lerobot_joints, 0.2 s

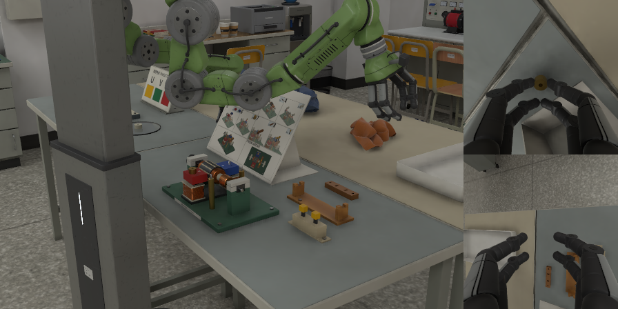R joints 55 -7 84 56 129 137 -95, 374 -614 1122, 25 -35 -90, -94 15 -32, 41, tips 19 -29 147, 18 29 147, -18 29 147, -18 -29 147. L joints 6 39 30 9 37 -105 146, 609 237 830, -15 -9 -98, 49 -87 0, 17, tips 18 16 146, 18 -17 146, -18 -9 143, -18 8 143. Torso joints 749. Base. Camera -820 -1282 1488, 65 68 -34, 72 -69 -2
{"right_j1.pos": 55.2, "right_j2.pos": -7.2, "right_j3.pos": 84.4, "right_j4.pos": 56.2, "right_j5.pos": 128.6, "right_j6.pos": 137.1, "right_j7.pos": -94.9, "right_grip.pos": 33, "right_thumb_x.pos": 18.5, "right_thumb_y.pos": -28.7, "right_thumb_z.pos": 146.5, "right_index_x.pos": 18.4, "right_index_y.pos": 28.6, "right_index_z.pos": 146.5, "right_middle_x.pos": -18.4, "right_middle_y.pos": 28.7, "right_middle_z.pos": 146.5, "right_ring_x.pos": -18.4, "right_ring_y.pos": -28.8, "right_ring_z.pos": 146.6, "left_j1.pos": 6.3, "left_j2.pos": 39.1, "left_j3.pos": 29.9, "left_j4.pos": 9.0, "left_j5.pos": 37.3, "left_j6.pos": -105.2, "left_j7.pos": 145.6, "left_grip.pos": 13, "left_thumb_x.pos": 18.3, "left_thumb_y.pos": 16.1, "left_thumb_z.pos": 145.9, "left_index_x.pos": 18.4, "left_index_y.pos": -16.7, "left_index_z.pos": 146.0, "left_middle_x.pos": -18.4, "left_middle_y.pos": -8.6, "left_middle_z.pos": 143.2, "left_ring_x.pos": -18.4, "left_ring_y.pos": 7.5, "left_ring_z.pos": 143.4, "t1.pos": 749.5, "forward.pos": 0.0, "left.pos": 0.0, "turn_left.pos": 0.0}

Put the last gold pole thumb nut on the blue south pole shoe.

{"right_j1.pos": 55.3, "right_j2.pos": -7.4, "right_j3.pos": 84.5, "right_j4.pos": 56.3, "right_j5.pos": 128.6, "right_j6.pos": 137.2, "right_j7.pos": -95.0, "right_grip.pos": 33, "right_thumb_x.pos": 18.5, "right_thumb_y.pos": -28.0, "right_thumb_z.pos": 146.5, "right_index_x.pos": 18.4, "right_index_y.pos": 29.0, "right_index_z.pos": 146.6, "right_middle_x.pos": -18.4, "right_middle_y.pos": 28.9, "right_middle_z.pos": 146.6, "right_ring_x.pos": -18.4, "right_ring_y.pos": -29.1, "right_ring_z.pos": 146.7, "left_j1.pos": 8.1, "left_j2.pos": 25.5, "left_j3.pos": 48.9, "left_j4.pos": 9.0, "left_j5.pos": 39.7, "left_j6.pos": -111.9, "left_j7.pos": 144.9, "left_grip.pos": 1, "left_thumb_x.pos": 18.3, "left_thumb_y.pos": 10.4, "left_thumb_z.pos": 143.7, "left_index_x.pos": 18.4, "left_index_y.pos": -7.0, "left_index_z.pos": 143.0, "left_middle_x.pos": -18.4, "left_middle_y.pos": -7.8, "left_middle_z.pos": 143.3, "left_ring_x.pos": -18.4, "left_ring_y.pos": 7.8, "left_ring_z.pos": 143.6, "t1.pos": 749.4, "forward.pos": 0.0, "left.pos": 0.0, "turn_left.pos": 0.0}
